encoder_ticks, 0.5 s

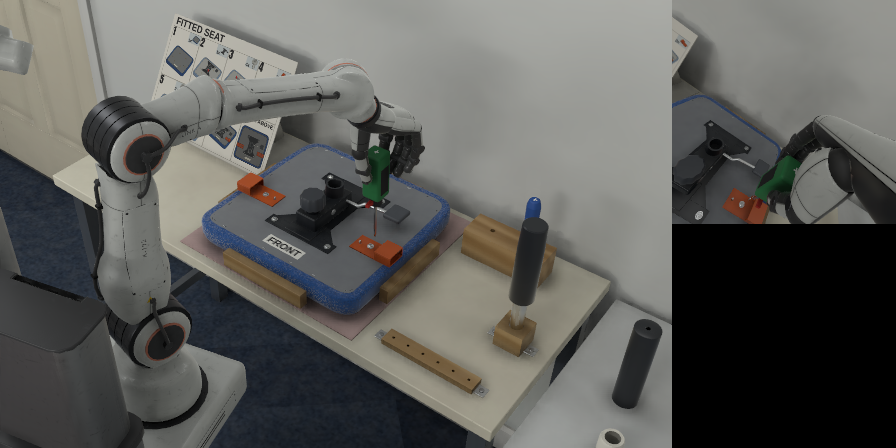R joints 27 -3 108 2 45 -31, 579 -205 276, 2 1 -100, 97 -26 1, 36, tips 22 37 176, 31 93 179, 6 94 178, -18 86 173, -39 89 155. Torso joints 420. Base. Camera -748 -687 1298, 71 30 -64, 40 -92 0
2357,2014,3279,2069,2557,1691,36,22,37,176,31,93,179,6,94,178,-18,86,173,-39,89,155,420,0,0,2048

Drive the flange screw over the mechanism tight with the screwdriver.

2353,2014,3293,2072,2553,1693,21,26,71,165,29,71,172,6,84,174,-18,86,173,-39,89,155,420,0,0,2048
